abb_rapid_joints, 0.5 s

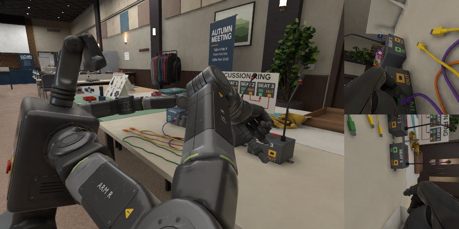R joints 123 89 -72 127 69 -83 -6, 469 -438 166, 31 -60 -74, 89 46 0, 72, tips 15 -12 123, 16 105 124, 6 44 78, -10 39 70, -22 38 63. L joints 107 12 -83 65 82 -43 -32, 723 -71 44, 52 -3 -86, -20 97 -15, 3, tips 14 -31 124, 17 -54 126, 7 -45 62, -10 -43 56, -22 -42 51. Torso joints 109. Base. Camera 15 -660 365, 58 77 -24, 80 -60 0
T_ROB_R: MoveAbsJ [123.3,88.8,-72.3,127.4,68.9,-83.5,-6.0], vmax, fine, tool0;
T_ROB_R: g_MoveTo 71.7;
T_ROB_R: Set_thumb [15.1,-12.2,123.0];
T_ROB_R: Set_index [15.6,105.3,123.9];
T_ROB_R: Set_middle [6.1,43.6,77.8];
T_ROB_R: Set_ring [-9.8,39.5,70.4];
T_ROB_R: Set_little [-21.7,38.3,63.2];
T_ROB_L: MoveAbsJ [106.8,11.6,-82.8,64.9,81.9,-43.0,-31.7], vmax, fine, tool0;
T_ROB_L: g_MoveTo 3.5;
T_ROB_L: Set_thumb [14.2,-31.0,124.0];
T_ROB_L: Set_index [16.9,-53.8,125.5];
T_ROB_L: Set_middle [6.6,-45.2,62.2];
T_ROB_L: Set_ring [-10.0,-43.3,55.7];
T_ROB_L: Set_little [-22.1,-42.1,50.6];
Set_torso [109.5];
Set_base [0.0,0.0,0.0];

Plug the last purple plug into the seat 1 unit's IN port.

T_ROB_R: MoveAbsJ [123.4,88.9,-72.2,127.5,69.0,-83.6,-6.0], vmax, fine, tool0;
T_ROB_R: g_MoveTo 48.5;
T_ROB_R: Set_thumb [15.2,5.5,124.1];
T_ROB_R: Set_index [14.9,87.8,125.1];
T_ROB_R: Set_middle [5.9,43.1,73.9];
T_ROB_R: Set_ring [-9.8,40.4,66.4];
T_ROB_R: Set_little [-20.7,39.3,59.2];
T_ROB_L: MoveAbsJ [106.9,12.4,-83.1,66.6,80.6,-42.9,-30.0], vmax, fine, tool0;
T_ROB_L: g_MoveTo 0.0;
T_ROB_L: Set_thumb [20.1,-68.0,106.1];
T_ROB_L: Set_index [24.0,-18.5,103.7];
T_ROB_L: Set_ring [-10.2,-43.5,55.6];
T_ROB_L: Set_little [-21.6,-41.7,50.9];
